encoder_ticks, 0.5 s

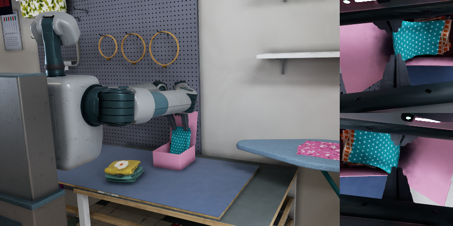R joints 83 5 -76 43 67 -72 -53, 891 -49 204, 37 11 -92, 93 -2 37, 2. L joints 83 2 -75 39 67 -72 -53, 892 27 200, 37 -11 -92, -93 -3 -37, 2. Torso joints 664. Base. Camera -724 -905 657, 84 50 -20, 50 -86 -4
2991,2109,1182,2532,2814,1230,1442,2,2989,2074,1192,2490,2808,1234,1442,2,664,0,0,2048

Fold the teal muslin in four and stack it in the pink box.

3013,2136,1167,2596,2859,1171,1473,0,3009,2102,1172,2562,2856,1172,1482,0,665,0,0,2048
